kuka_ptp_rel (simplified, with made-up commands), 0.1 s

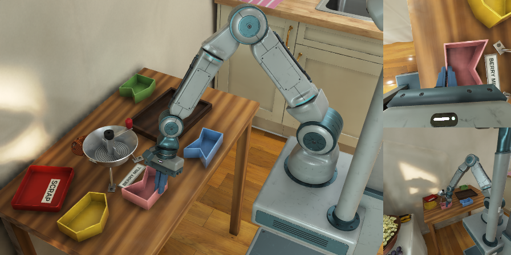R joints 0 35 34 119 -5 20 125, 452 276 40, 2 34 -94, 100 -7 0, 4. Torso joints 515. Base. Camera -60 1025 1051, 36 -67 -65, -88 -47 0

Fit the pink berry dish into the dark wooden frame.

PTP_REL {A1 1.51, A2 -1.27, A3 1.87, A4 -0.02, A5 -0.75, A6 1.55, A7 1.13}
GRIP(0.3)
SET_torso({t1 0.9})
